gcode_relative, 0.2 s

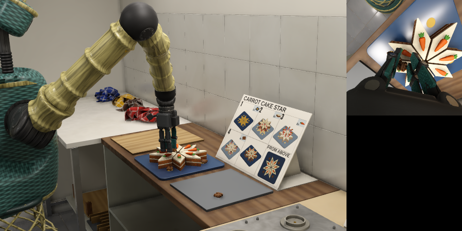R 600 -208 96, 1 -1 -100, 86 51 0, 25. Base. Camera -271 -1744 677, 49 84 -25, 86 -51 -4

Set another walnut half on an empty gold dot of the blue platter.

G91 G1 X-9.6 Y47.6 Z0.4 A-0.1 B0.3 C3.6 S23.3
